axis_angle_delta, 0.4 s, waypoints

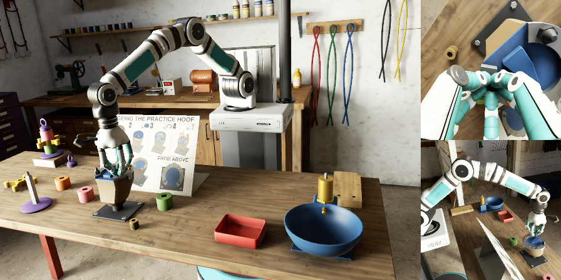R 653 -242 168, 0 0 -100, -99 15 0, 15, tips 0 -14 145, 9 -2 146, 10 13 146, -9 14 146, -13 -4 147. Base. Camera 1463 436 596, -87 -37 -33, -36 93 -9

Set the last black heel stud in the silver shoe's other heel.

position: 0.0 0.0 0.0; rotation: 0.51 -0.60 0.62 0.2; gripper: 0.1; thumb: 0.0 0.1 -0.1; index: -0.7 0.2 -0.4; middle: -0.6 -0.5 -0.3; ring: 0.4 -0.5 -0.3; little: 0.9 0.4 -0.5
base: 0.0 0.0 0.0
